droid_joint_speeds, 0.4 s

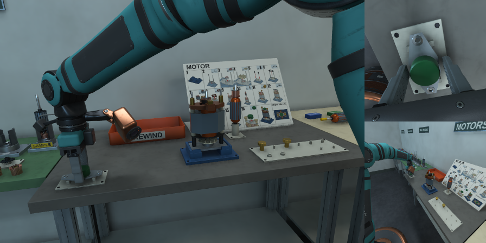R joints -28 19 92 0 69 136, 742 362 25, 0 0 -100, 95 -32 0, 53. Base. Camera 110 379 313, 86 -43 -28, -47 -88 -6

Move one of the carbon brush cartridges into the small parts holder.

[0.03, -0.08, -0.12, 0.00, 0.21, -0.29, 0.77, 0.000, 0.000, 0.000]
